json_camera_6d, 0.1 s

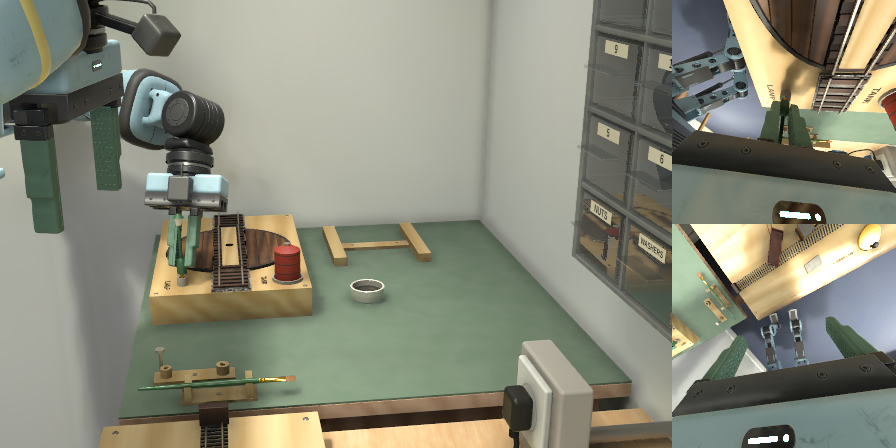R -211 -24 710, 0 95 31, -13 31 -94, 110. L -222 50 1242, -6 99 -13, 99 4 -13, 13. Base. Camera 1316, 0 -95 -31
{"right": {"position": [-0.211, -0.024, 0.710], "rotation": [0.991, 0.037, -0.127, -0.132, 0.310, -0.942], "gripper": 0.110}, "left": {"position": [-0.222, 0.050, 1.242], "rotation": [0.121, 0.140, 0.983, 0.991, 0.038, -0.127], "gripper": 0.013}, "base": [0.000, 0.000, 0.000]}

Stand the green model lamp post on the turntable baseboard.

{"right": {"position": [-0.211, -0.024, 0.710], "rotation": [0.991, 0.037, -0.127, -0.132, 0.309, -0.942], "gripper": 0.110}, "left": {"position": [-0.222, 0.059, 1.245], "rotation": [0.121, 0.140, 0.983, 0.991, 0.038, -0.127], "gripper": 0.008}, "base": [0.000, 0.000, 0.000]}
